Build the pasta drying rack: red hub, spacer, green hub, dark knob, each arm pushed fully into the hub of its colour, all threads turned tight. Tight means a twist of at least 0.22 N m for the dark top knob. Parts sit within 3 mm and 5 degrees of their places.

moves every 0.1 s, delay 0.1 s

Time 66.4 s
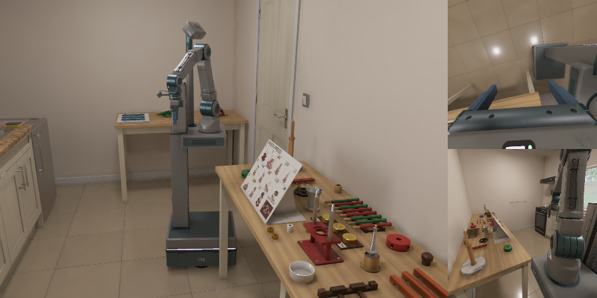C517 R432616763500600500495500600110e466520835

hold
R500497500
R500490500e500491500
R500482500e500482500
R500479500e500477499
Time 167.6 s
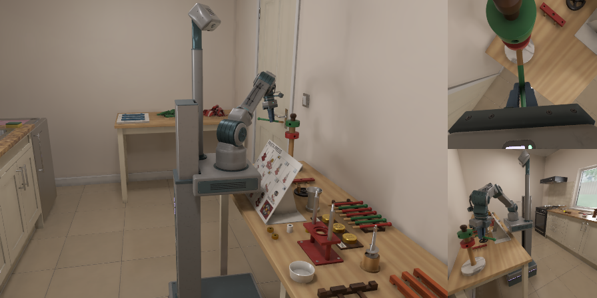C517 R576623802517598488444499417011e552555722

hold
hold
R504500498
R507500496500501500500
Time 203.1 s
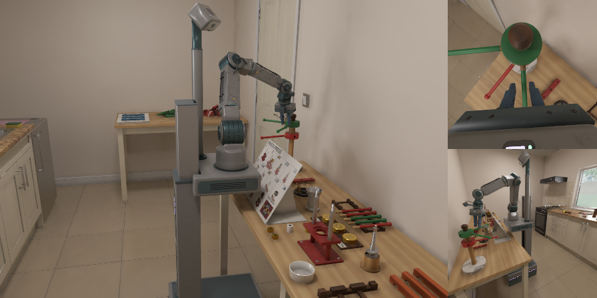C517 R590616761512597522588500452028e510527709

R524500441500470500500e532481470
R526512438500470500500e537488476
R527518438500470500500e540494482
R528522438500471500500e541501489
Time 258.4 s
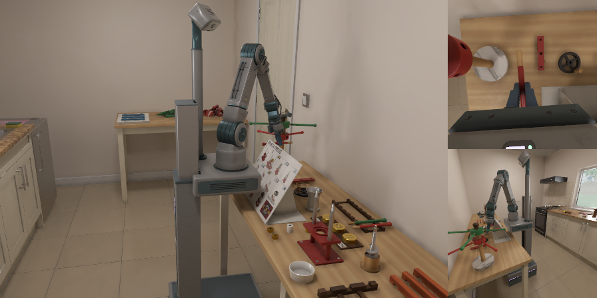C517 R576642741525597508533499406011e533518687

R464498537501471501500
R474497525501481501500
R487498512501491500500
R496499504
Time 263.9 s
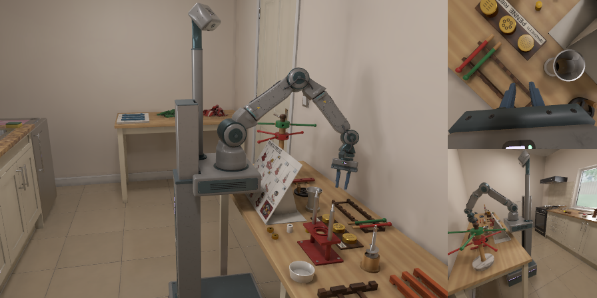C517 R636664631485596478415498552028e585547667

R526522443500535499500
R526523443500534500500
R525522446500533500500
R522519454500528499500
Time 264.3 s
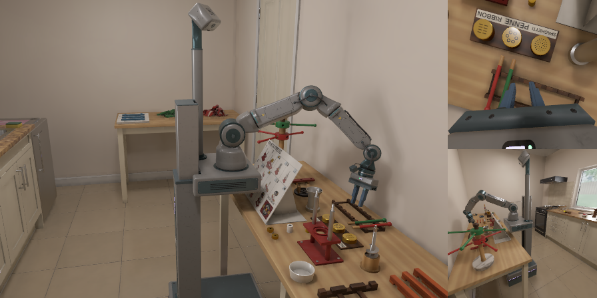C517 R646673608476596488450499587028e597566651

R517513465500521499500
R511507479500513499500
R505503491
hold
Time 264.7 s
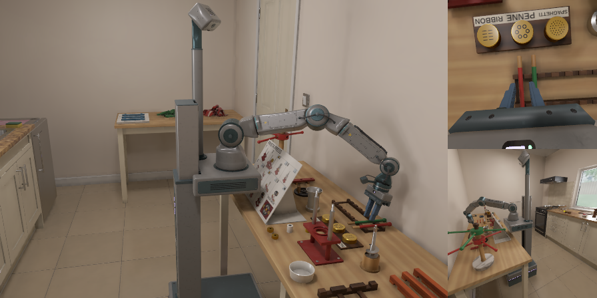C517 R653680592474596496481499598028e601583635

R500500501499500500500
hold
hold
hold
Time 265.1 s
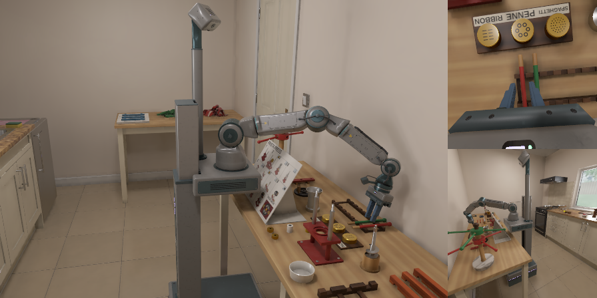C517 R653680592474596495481500598028e601583636

R500510500
R500520500
R500525500
R501520500
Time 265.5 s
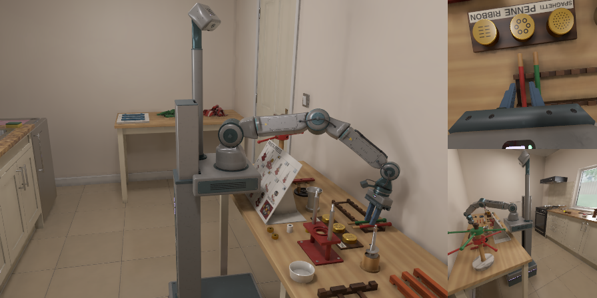C517 R653686592474596495481499598028e602588635

R500513500
R500508500500499499472
hold
R500500500500500500500
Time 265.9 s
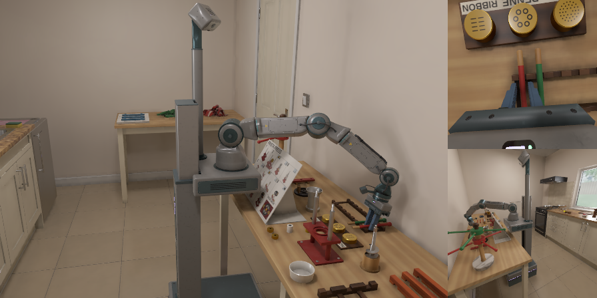C517 R653690592474597495480500598011e602590634

hold
R500500500
hold
hold
R500488501500501500500
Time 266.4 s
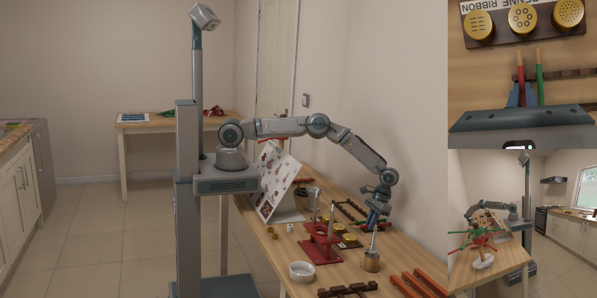C517 R653690592474596495481500598011e602591634

R498477503500503500500e498482506
R494468515500509500500e497472516
R487467530500515500500e495463525
R483464545500519500500e491455533
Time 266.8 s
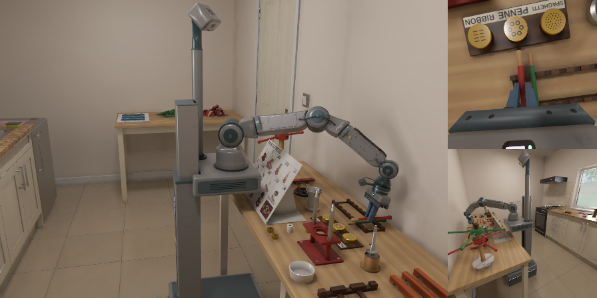C517 R652681596474597498489500599011e602584637

R479464553500521501500e487454536
R478467558500521501500e483456539
R478471561501520501500e480460540
R478474563501519501500
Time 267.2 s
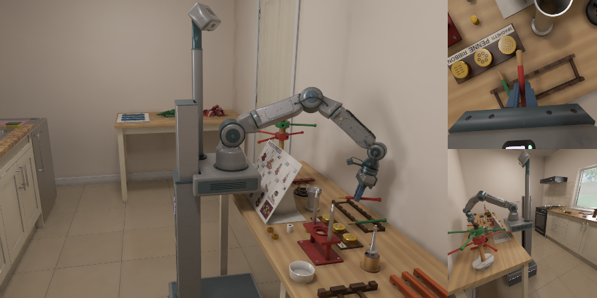C517 R644667618474597505518500598011e597565652

R478477564500518501500
R479481565500516501500
R480483566500515500500
R480486566500514500500e473478534
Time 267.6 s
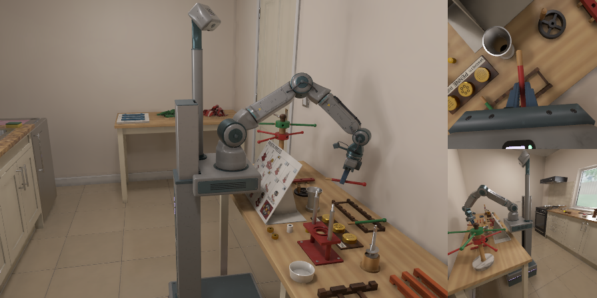C517 R635657648476596512544500590011e585549671

R480488566501513500500e473482534
R480491567501512501500
R481492567500511501500
R481493567500509500500
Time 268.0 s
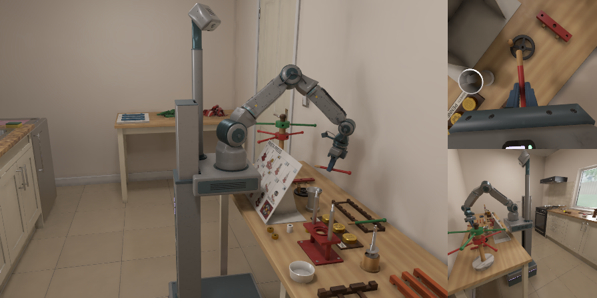C517 R628653676478596516559500581011e574542685

R481493567500508500500
R481493567500508500500
R482494567500507500500e474496527
R481493567501507500500e474498526
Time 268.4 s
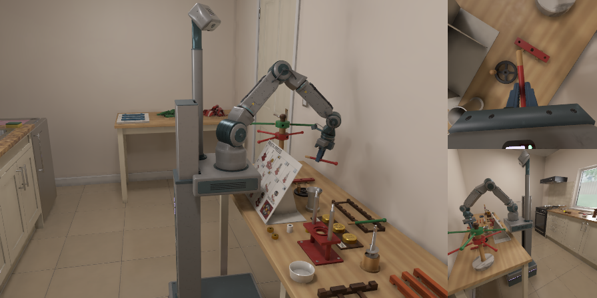C517 R621651700480596517567500574011e566539693

R481491566500506500500
R480489565500506500500
R480488565500505500500
R481486563501505500500
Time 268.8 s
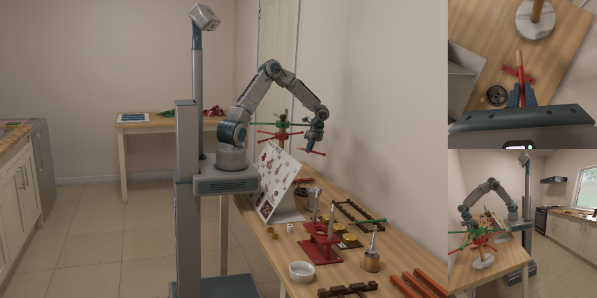C517 R613646731482596519574501568011e554538705

R482485558501505500500
R485487546501504500500e482503515
R489490533500503500500e487503512
R495495517
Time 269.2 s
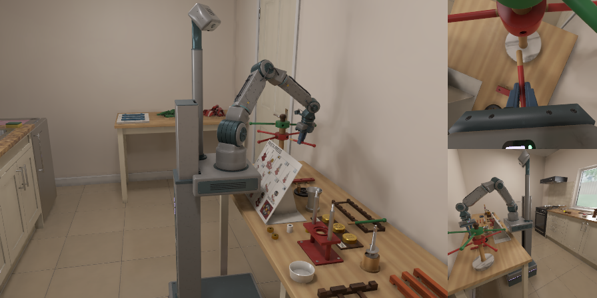C517 R608642749483596520577500564011e548539710

hold
R500500499
hold
R499500501
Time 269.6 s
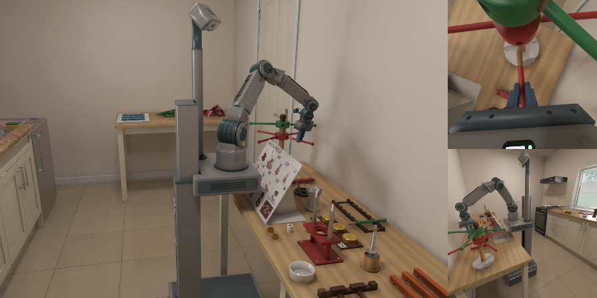C517 R607641752483596520578500563011e547540712

R499500503
R498500506500499500500
R496500507
R496500506
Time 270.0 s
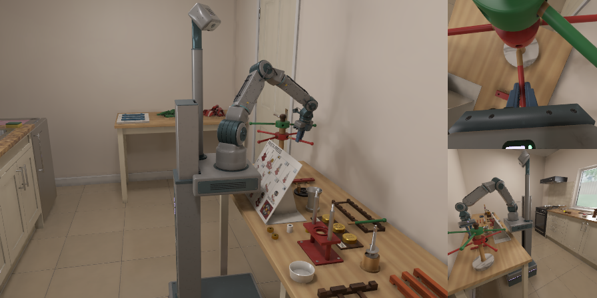C517 R607641754483596520577500564011e547540712

R496499504
R496499504
R496500504
R495501506
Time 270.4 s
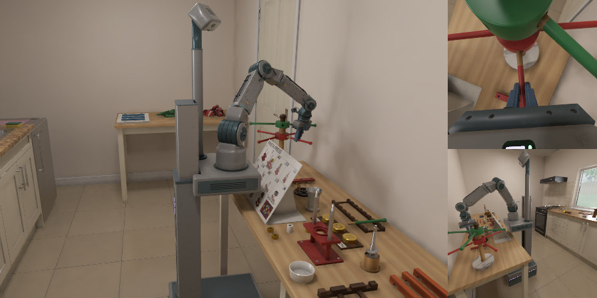C517 R605641756483597520577500564011e545540713

R493500508
R493499508
R495499506
R496500504
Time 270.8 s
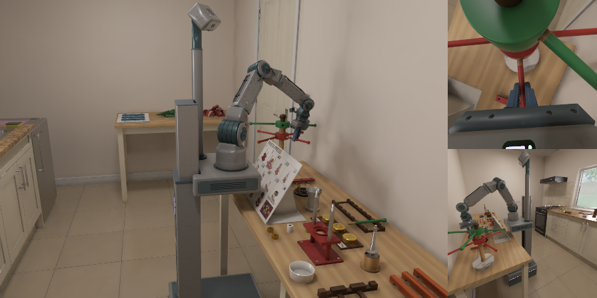C517 R603641759483596520577500564011e544540714

R496500503
R497500502
hold
hold
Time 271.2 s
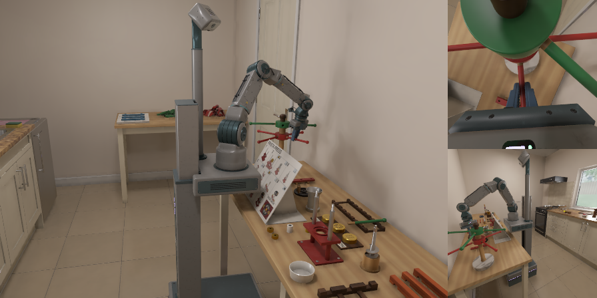C517 R602641760483596520577500563011e543540714

R499500501
R498500502
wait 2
R498500502501500500517
hold
R499500501500500500500
hold
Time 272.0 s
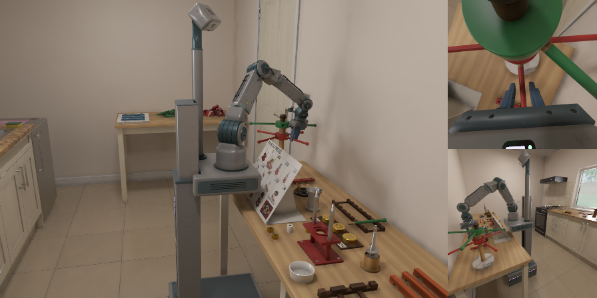C517 R601641760483596521577500564028e543540714

R502494498
R504483495
R509476485500498500500
R513478471500494500500
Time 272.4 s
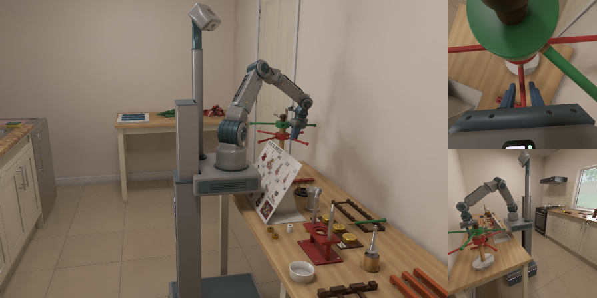C517 R602638760483596520577500564028e543539713

R518485456500489500500e509489482
R521491443500486500500e513490480
R522497436500484500500
R522502432500483500500
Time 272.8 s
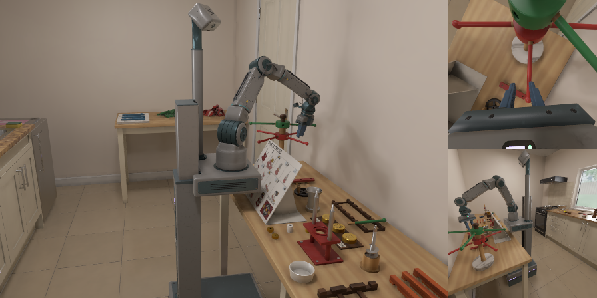C517 R609631740480596518566500575028e548533703

R521506432500483500500
R520509433500483500500
R519513433499484500500e523504484
R519516433499484500500e524507485
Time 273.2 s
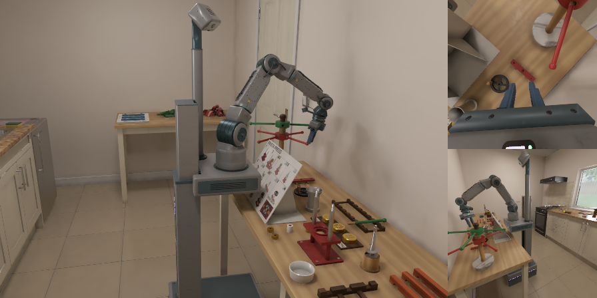C517 R617634712477596513546499589028e557532694

R519519434499484500500e526509484
R519521434500485500500e528510481
R518523435500486500500e529512481
R518524436500486500500e529515480
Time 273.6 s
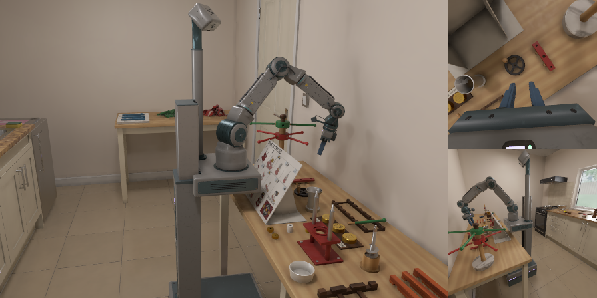C517 R624642685474596508526499597028e568536686

R519525436499486499500e530517479
R519527436500487499500e530520477
R519528438500488500500e531522475
R519529438500489500500e531525473
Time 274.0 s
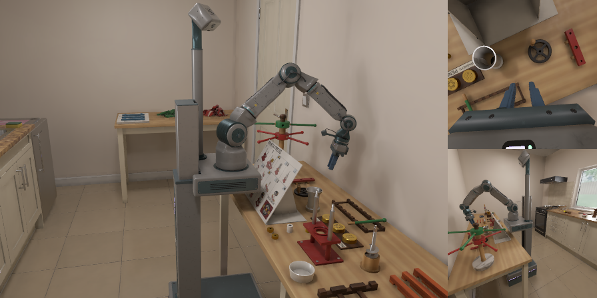C517 R631653658474596503507499600028e580545676

R520529439499490499500
R520529439499490499500
R522530440500491500500
R523530440500492500500
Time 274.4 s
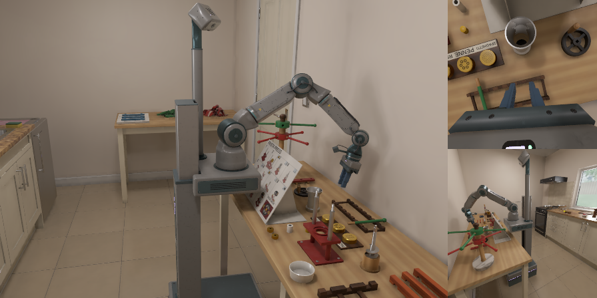C517 R638664633474596499492499600028e592557663

R524530441500493499500
R525528445500494499500
R523523452500495499500
R518518463
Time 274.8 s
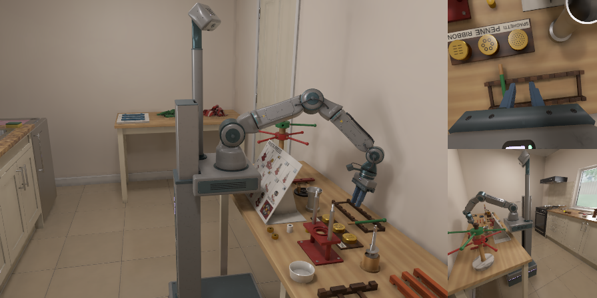C517 R647676609474596497483499599028e600573646

R512510478499498499500
R505504492
hold
R500500500
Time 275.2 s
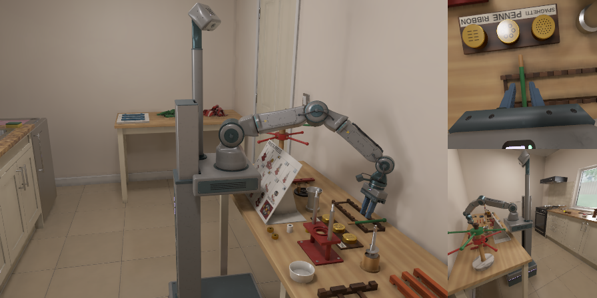C517 R651680601474597496480499598028e601578642

hold
R500506500
R500515501e504513502
R500522501
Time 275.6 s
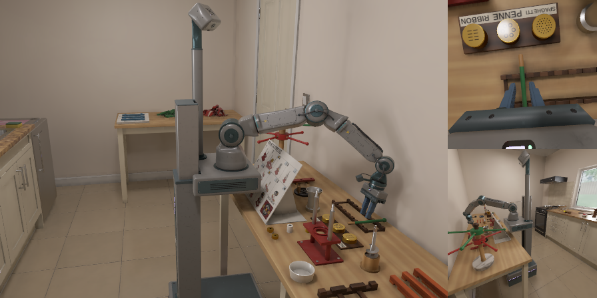C517 R651682601475597495480500598028e601580642

R500523501
R500516500
R499510500
R500505500500500500472
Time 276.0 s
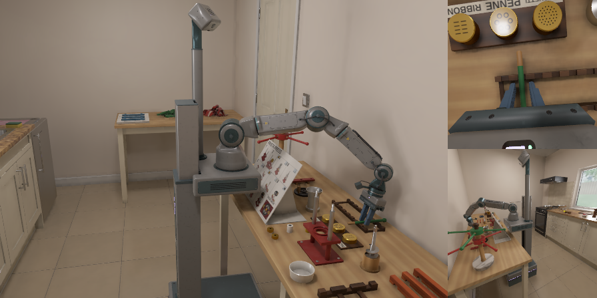C517 R651689601474597495480499598028e602585642

hold
hold
hold
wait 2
R500489501500501500500
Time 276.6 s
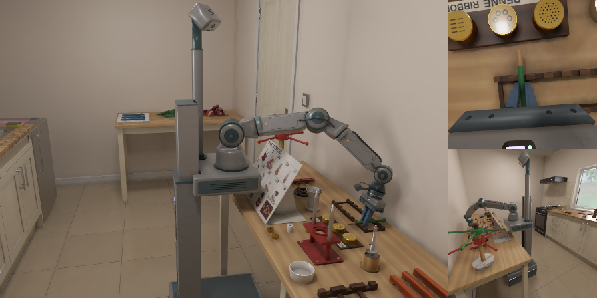C517 R651691601474597495480499598011e603586642

R498477503500503500500
R492468514500509500500
R484467527500516500500
R477464540500522500500
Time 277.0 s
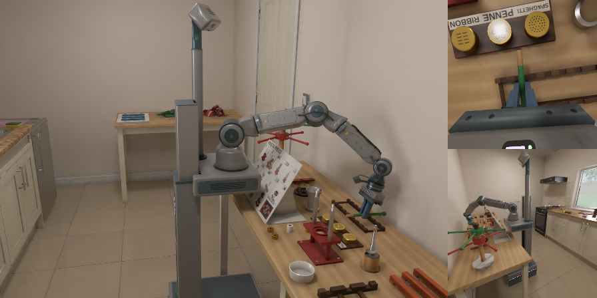C517 R648680607474597499493500600011e600575646

R473462548500525501500
R471462552501526501500e477454536
R470465554501525501500
R470467555500525501500
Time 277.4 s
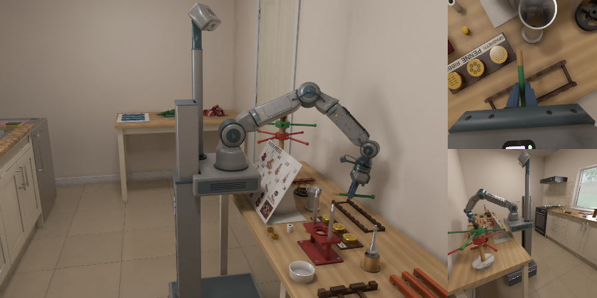C517 R639667625475597507524499597011e594560656

R471468556500526501500
R471469557500526500500
R471471557500525500500
R471473558500525501500e460469528
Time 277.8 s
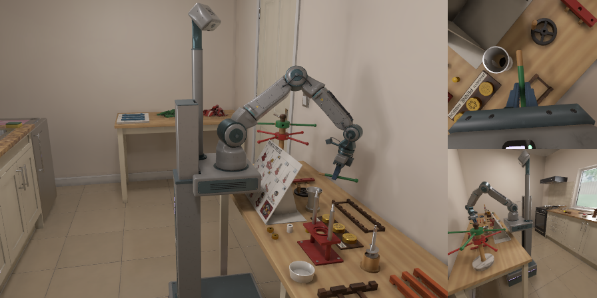C517 R626652651480597516560500580011e577540673

R472474559501525501500e458472526
R472476560501525501500
R472478560500525500500
R472480560500524500500
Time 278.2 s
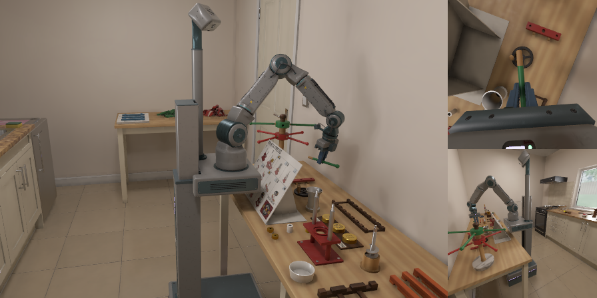C517 R615642676486597522584500554011e560528683

R472482561500524500500
R473484561500523501500
R473485561500522501500e459487511
R473486561500520500500e460489510
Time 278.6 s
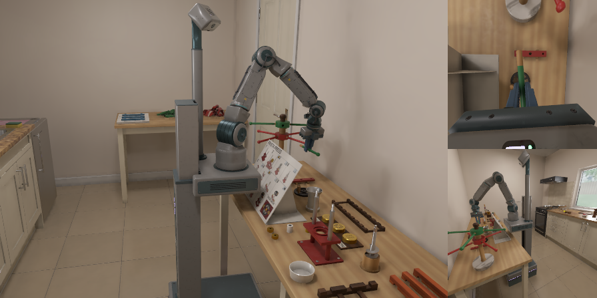C517 R605636701493597525597501524011e542521688

R472486561501518500500e462491509
R471486560501516500500
R471485560500514500500
R471483558500512500500
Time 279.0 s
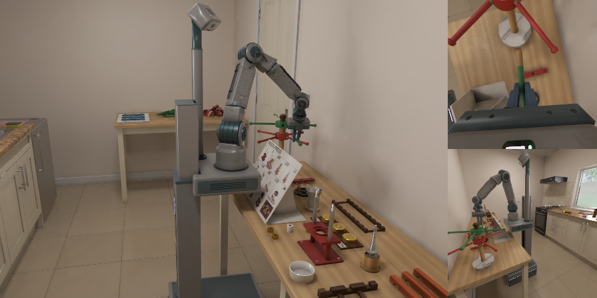C517 R595631723499597526600500503011e531519691

R473483554500510500500
R478485541500506500500
R484489529500504500500
R492493515
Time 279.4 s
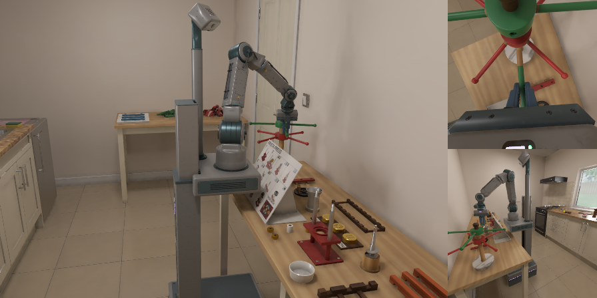C517 R585624743502597525600500492011e520518694

R497497505
hold
hold
R500501504501500500500
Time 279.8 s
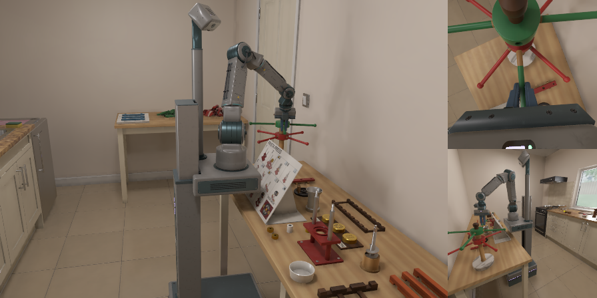C517 R584623745502597525600500490011e518518695

R500501509501501500500
R501501511
R501500509500501498500
R502501505498500485500
